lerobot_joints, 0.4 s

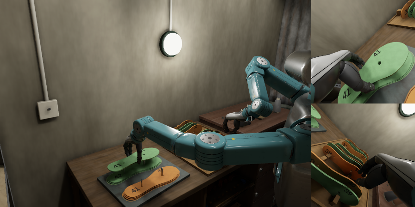R joints 131 4 -110 131 76 -98 140, 395 -53 142, 17 -15 -97, 93 -30 21, 13, tips 15 33 124, 24 61 125, 7 61 125. L joints 92 42 -81 54 86 -53 -5, 697 346 82, 1 0 -100, -96 28 -1, 62, tips 15 -7 125, 23 -86 126, 6 -81 125. Torso joints 265. Base. Camera 115 996 614, 55 -78 -30, -81 -58 0
{"right_j1.pos": 130.9, "right_j2.pos": 3.8, "right_j3.pos": -109.9, "right_j4.pos": 130.5, "right_j5.pos": 76.0, "right_j6.pos": -98.1, "right_j7.pos": 139.8, "right_grip.pos": 13, "right_thumb_x.pos": 15.2, "right_thumb_y.pos": 33.0, "right_thumb_z.pos": 124.3, "right_index_x.pos": 23.8, "right_index_y.pos": 60.8, "right_index_z.pos": 125.3, "right_middle_x.pos": 6.6, "right_middle_y.pos": 61.1, "right_middle_z.pos": 125.4, "left_j1.pos": 92.1, "left_j2.pos": 41.7, "left_j3.pos": -80.6, "left_j4.pos": 54.4, "left_j5.pos": 85.7, "left_j6.pos": -53.1, "left_j7.pos": -4.9, "left_grip.pos": 65, "left_thumb_x.pos": 15.2, "left_thumb_y.pos": -6.6, "left_thumb_z.pos": 124.6, "left_index_x.pos": 23.1, "left_index_y.pos": -86.2, "left_index_z.pos": 126.0, "left_middle_x.pos": 6.4, "left_middle_y.pos": -81.0, "left_middle_z.pos": 125.2, "t1.pos": 264.8, "forward.pos": 0.0, "left.pos": 0.0, "turn_left.pos": 0.0}

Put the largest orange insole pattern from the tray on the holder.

{"right_j1.pos": 130.5, "right_j2.pos": 3.9, "right_j3.pos": -110.1, "right_j4.pos": 130.4, "right_j5.pos": 75.8, "right_j6.pos": -97.8, "right_j7.pos": 139.7, "right_grip.pos": 14, "right_thumb_x.pos": 15.4, "right_thumb_y.pos": 33.1, "right_thumb_z.pos": 124.4, "right_index_x.pos": 23.7, "right_index_y.pos": 60.5, "right_index_z.pos": 125.3, "right_middle_x.pos": 6.6, "right_middle_y.pos": 61.8, "right_middle_z.pos": 125.7, "left_j1.pos": 92.1, "left_j2.pos": 41.7, "left_j3.pos": -80.6, "left_j4.pos": 54.5, "left_j5.pos": 85.6, "left_j6.pos": -53.1, "left_j7.pos": -4.9, "left_grip.pos": 49, "left_thumb_x.pos": 14.3, "left_thumb_y.pos": -20.6, "left_thumb_z.pos": 123.6, "left_index_x.pos": 24.1, "left_index_y.pos": -82.2, "left_index_z.pos": 125.0, "left_middle_x.pos": 6.3, "left_middle_y.pos": -71.6, "left_middle_z.pos": 123.4, "t1.pos": 264.8, "forward.pos": 0.0, "left.pos": 0.0, "turn_left.pos": 0.0}
